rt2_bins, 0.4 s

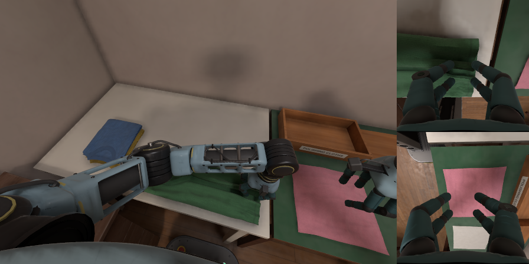R 345 -327 190, 0 0 -100, 100 -2 0, 40, tips 19 -28 131, 19 28 131, -19 28 131, -19 -28 131. L 350 -120 47, -1 0 -100, -2 -100 0, 29, tips 19 23 131, 19 -23 131, -19 -23 131, -19 23 131. Base. Head 14 52. Camera 126 16 595, 60 15 -78, 25 -97 0

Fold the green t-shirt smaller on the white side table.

0 128 128 128 128 128 128 163 128 128 128 128 128 128 128 128 128 128 128 128 121 128 116 129 128 128 188 128 128 128 128 128 128 128 128 128 128 128 128 128 128 128 128 128
